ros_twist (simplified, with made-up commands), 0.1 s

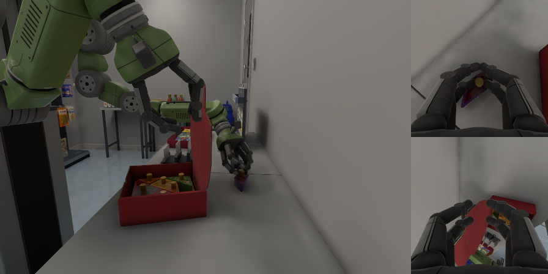R 540 -210 1029, 37 38 -85, -80 -33 -50, 24, tips 18 -20 146, 18 20 147, -18 20 147, -18 -20 146. L 643 117 820, 48 -58 -66, -78 -63 -1, 0, tips 18 7 147, 18 -6 147, -18 -14 147, -18 14 147. Base. Camera 654 -579 1083, -19 96 -23, 98 20 1

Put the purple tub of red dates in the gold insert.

right_twist: {linear: {x: 0.000, y: 0.000, z: 0.000}, angular: {x: 0.00, y: 0.00, z: 0.00}}
right_gripper: {position: 0.024}
right_thumb: {thumb_x: 0.000, thumb_y: 0.000, thumb_z: 0.000}
right_index: {index_x: 0.000, index_y: 0.000, index_z: 0.000}
right_middle: {middle_x: 0.000, middle_y: 0.000, middle_z: 0.000}
right_ring: {ring_x: 0.000, ring_y: 0.000, ring_z: 0.000}
left_twist: {linear: {x: -0.006, y: -0.006, z: 0.044}, angular: {x: 0.00, y: 0.01, z: -0.13}}
left_gripper: {position: 0.000}
left_thumb: {thumb_x: 0.000, thumb_y: 0.000, thumb_z: 0.000}
left_index: {index_x: 0.000, index_y: 0.000, index_z: 0.000}
left_middle: {middle_x: 0.000, middle_y: 0.015, middle_z: -0.001}
left_ring: {ring_x: 0.000, ring_y: -0.012, ring_z: -0.001}
cmd_vel: {linear: {x: 0.000, y: 0.000}, angular: {z: 0.00}}
